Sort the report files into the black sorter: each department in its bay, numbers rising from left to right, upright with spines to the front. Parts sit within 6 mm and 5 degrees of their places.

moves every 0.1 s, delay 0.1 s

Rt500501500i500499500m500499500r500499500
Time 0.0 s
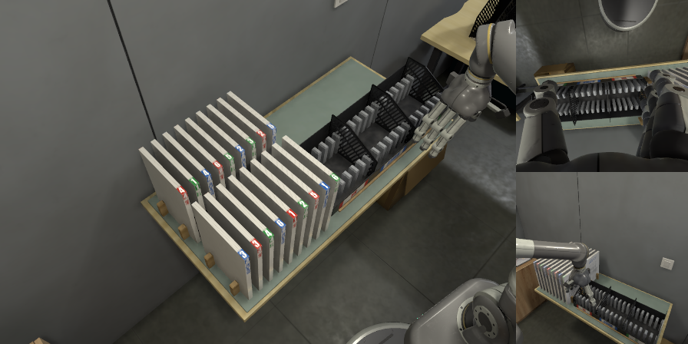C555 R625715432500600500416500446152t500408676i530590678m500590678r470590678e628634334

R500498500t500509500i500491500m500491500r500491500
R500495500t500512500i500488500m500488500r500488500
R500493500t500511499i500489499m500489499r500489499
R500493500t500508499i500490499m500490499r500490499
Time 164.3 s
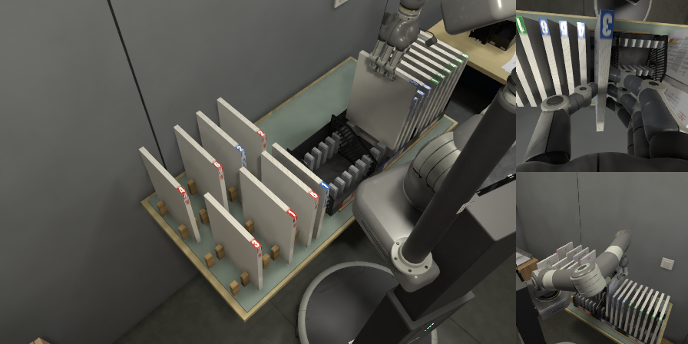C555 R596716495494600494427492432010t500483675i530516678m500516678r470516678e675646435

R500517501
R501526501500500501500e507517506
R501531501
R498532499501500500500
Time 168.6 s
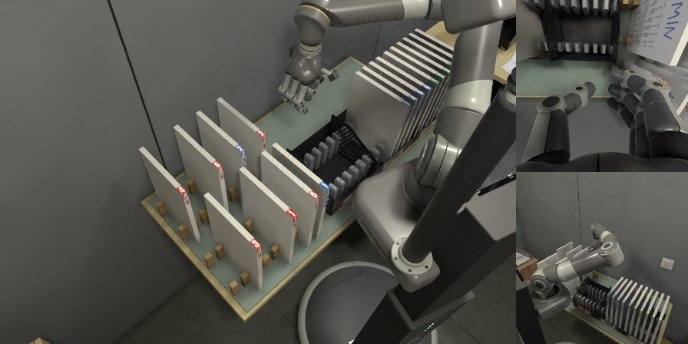C555 R526726472496600495426494433022t500476676i530521678m500521678r470522678e631650470

R439500481e441503510
R439500482e440504506
R438500482e440505502
R439501482e440505497
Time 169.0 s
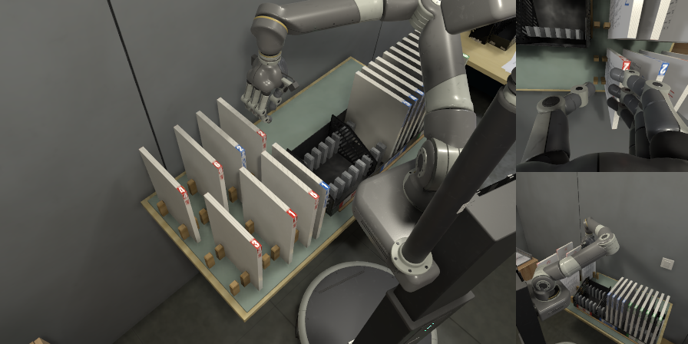C555 R500726464496600496426494433022t500476676i530521678m500521678r470522678e604651475

R441504482e442508494
R445507483e446510492
R456509487e457511492
R468510492
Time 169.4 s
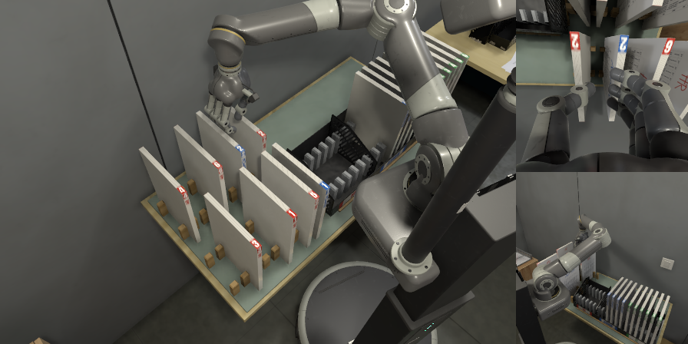C555 R475728455496600495426494433022t500476676i530521678m500521678r470522678e578654472

R481508496
R490505499
R496503500
hold
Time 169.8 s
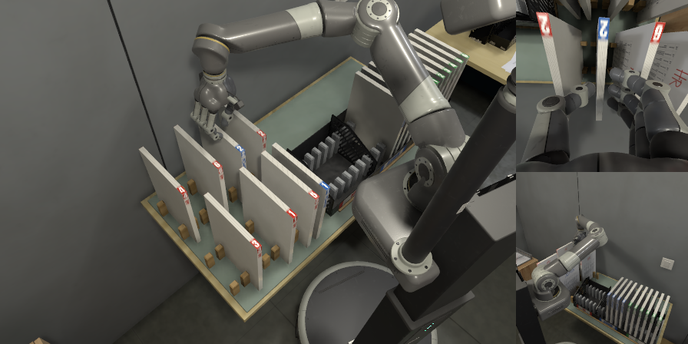C555 R467731453496600496426494433022t500476676i530521678m500521678r470522678e568657469

hold
hold
R499505501
R499511501
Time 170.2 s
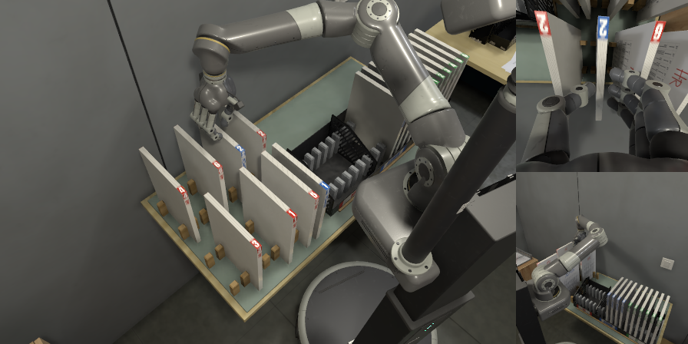C555 R467732454495600496426494433022t500476676i530521678m500521678r470522678e568657469

R499513500500501500500
R500512500
R500509500
R500506500
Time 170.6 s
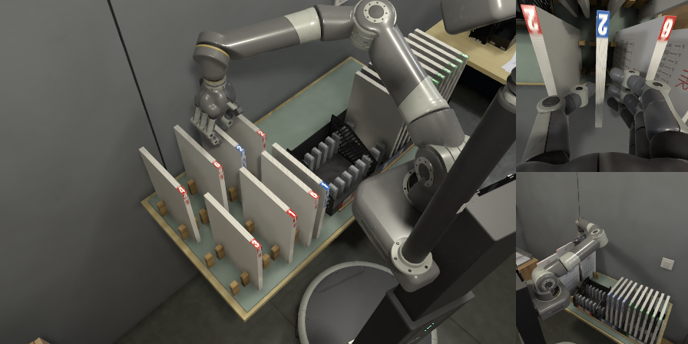C555 R466737454495600496426494433022t500476676i530521678m500521678r470522678e567660470

hold
hold
hold
R501501500t500505500i500495500m500495500r500494500
R501503500
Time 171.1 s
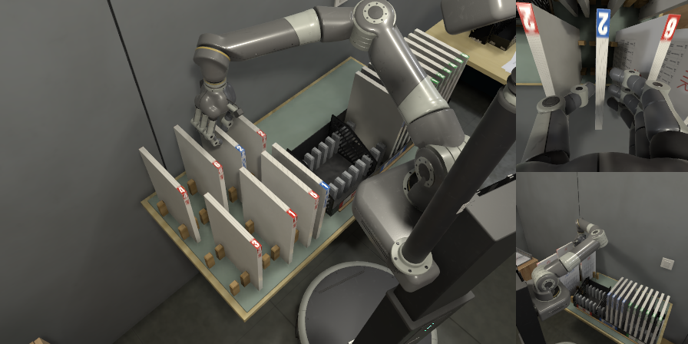C555 R466738454495600496426494433022t500476676i530521678m500521678r470522678e567660470

Ri500495500m500495500r500494500
Rt500505500i500495500m500495500r500494500
R500500500t500499500i500495500m500495500r500499499
Ri500498500m500499500e500505502
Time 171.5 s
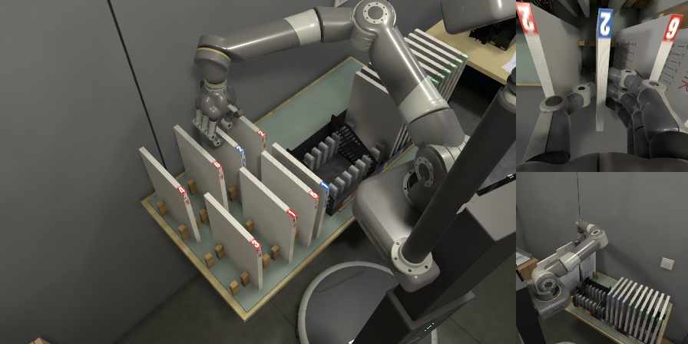C555 R466739454495600496426494433013t500480676i530516678m500516678r470516679e567661471

Rt500509496i500497498m500497498r500495497
Rt500518493i500494497m500494497r500490497
Rt500524490i500490496m500490496r500487496
R500499500i500490496
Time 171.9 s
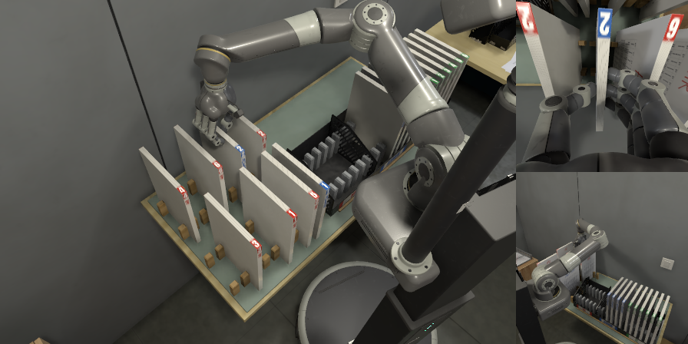C555 R466739454495600496426494433011t500481675i530515678m500515678r470515678e567662471

R500494500
R500488500t500521491
R500478500r500487495
R501470500499500501500
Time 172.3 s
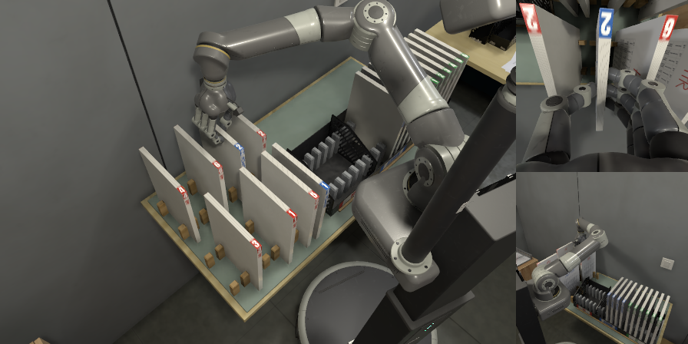C555 R466736454495600496426494433010t500481675i530515678m500515678r470515678e567660471

R501472500
R500480500
R499490500
hold
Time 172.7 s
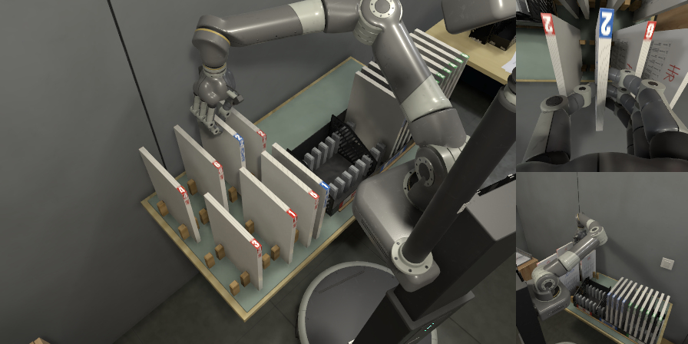C555 R466726454494600495426492433010t500481675i530515678m500515678r470515678e569655469

R501499500
hold
hold
hold
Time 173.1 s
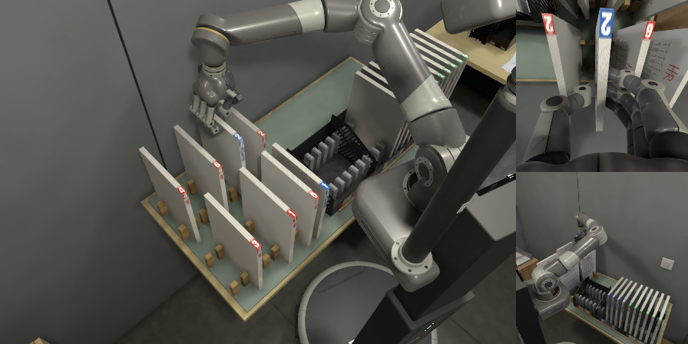C555 R466726454494600495426492433010t500481675i530515678m500515678r470515678e569654468

R501487499e501498499
R502473500
R503460501
R504452501499500501500
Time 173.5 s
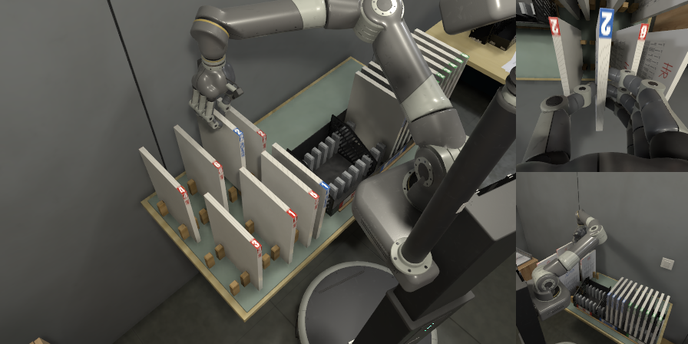C555 R467718454494600495426492433010t500481675i530515678m500515678r470515678e569652468

R505446501e505476488
R507441502e503474485
R508438502e502471481
R509437501e501470478
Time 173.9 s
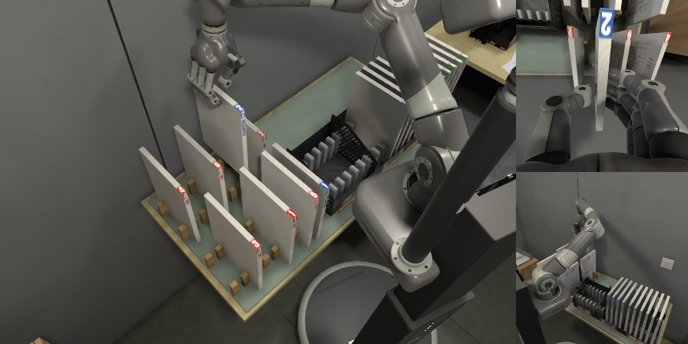C555 R469694455493600494426491433010t500481675i530515678m500515678r470515678e572641462

R510438501e500471477
R511440502e500473476
R516446504e504476479
R523455506e511479483
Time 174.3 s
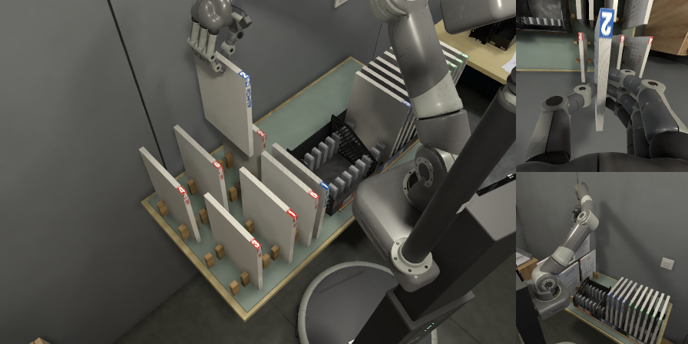C555 R474668456493600494426490433010t500481675i530515678m500515678r470515678e573629453

R534469509e524482491
R542482512e536486498
R548496514500500499500e544493506
R550505514e548500511
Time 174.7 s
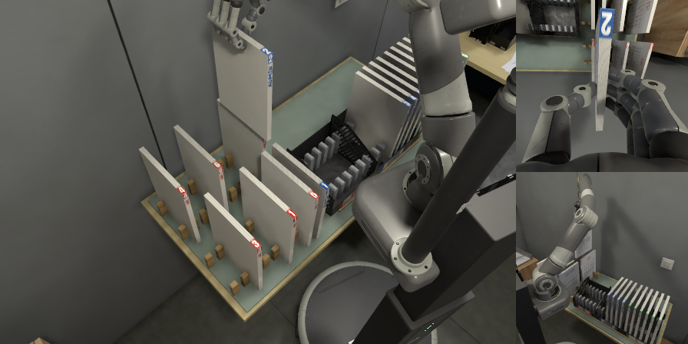C555 R489656460492600494426491433010t500481675i530515678m500515678r470515678e583621449

R551512514e550503511
R552516514e552505508
R554518514e553507505
R556520515e554509503
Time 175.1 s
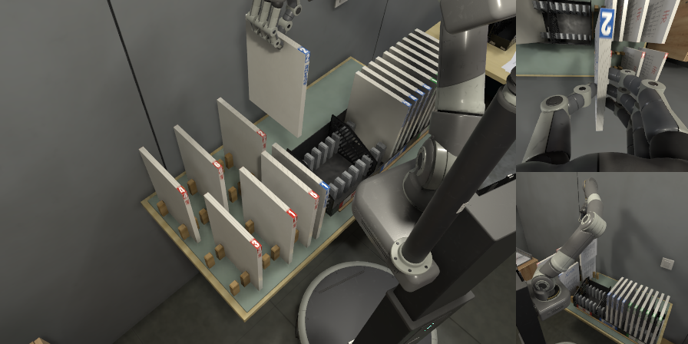C555 R511662466493600495426491433010t500481675i530515678m500515678r470515678e606622454

R558521515e555511500
R558521516e554513496
R558521515e551514492
R558521515e550515489
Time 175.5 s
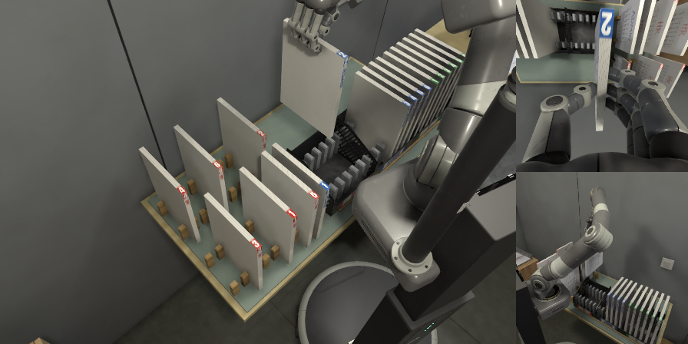C555 R536671473492600494426491433010t500481675i530515678m500515678r470515678e631628454

R558521515e548515486
R558521516t500520491r500486494e545515482
R557522516e542515480
R556522515500499499500e540515478
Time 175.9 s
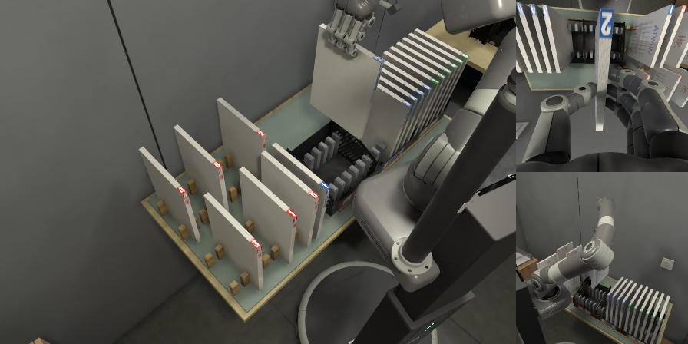C555 R562681479493600494426491433010t500481675i530515678m500515678r470515678e653635448

R553525514e536515479
R548530512e531517481
R539534510e526518485
R528537508e520519491
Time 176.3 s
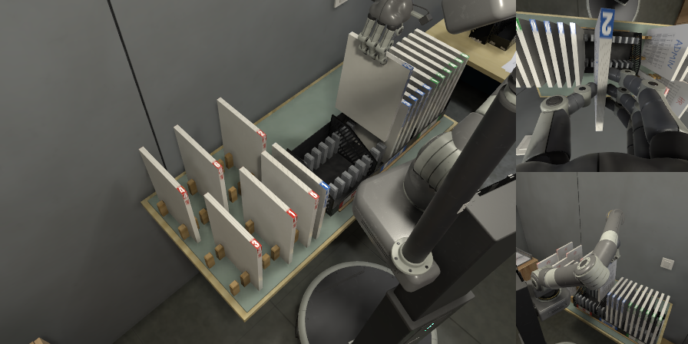C555 R584693485493600494427491432010t500481675i530515678m500515678r470514678e669643439

R517534505e514517496
R509527502e509514499
R505518501e505510501
R502510500e503506501
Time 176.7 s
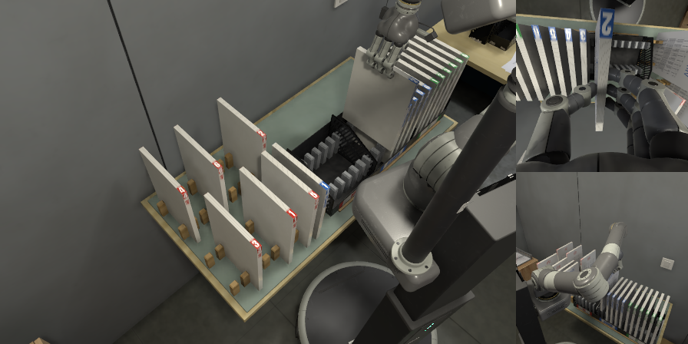C555 R590707487493600494427491432010t500481675i530515678m500515678r470514678e676651437

R501504500e501501500
R500500500
hold
hold
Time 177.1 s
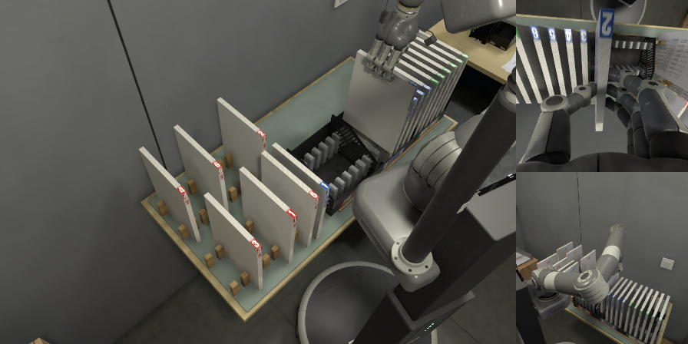C555 R591709487493600494427491433010t500481675i530515678m500515678r470514678e677652437

hold
R499503501
R498507502
R496509504
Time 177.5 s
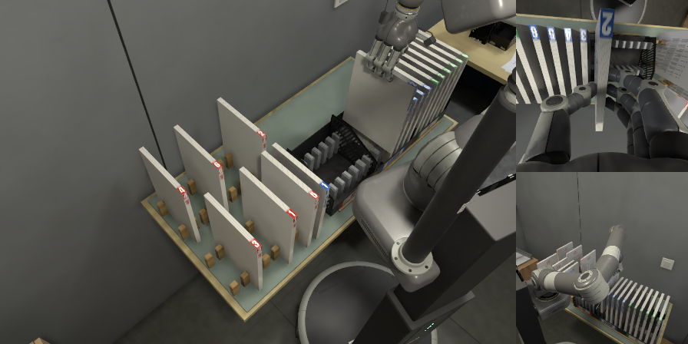C555 R591710487493600494427491432010t500481675i530515678m500515678r470514678e677653437

R495510505500499500500
R496510504
R498508502
R500505501
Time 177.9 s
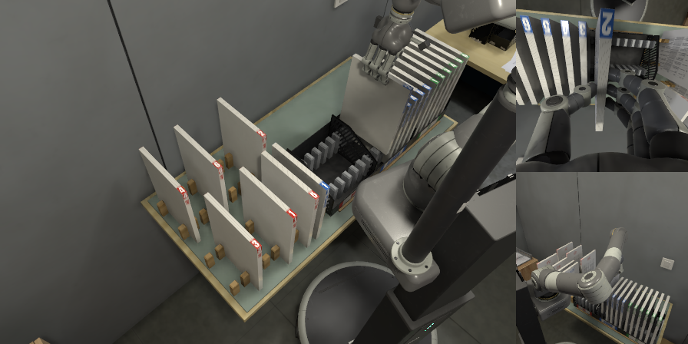C555 R589715489494600494427491432010t500481675i530515678m500515678r470514678e676655440

R500501500
hold
hold
hold
R500506500
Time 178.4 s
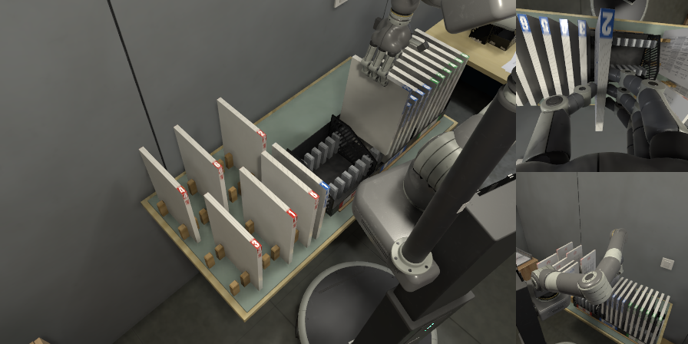C555 R589716489494600494427491432010t500481675i530515678m500515678r470514678e676655441

R500516500e504513503
R500525500500500501500
R500531500
R498532498501500499500
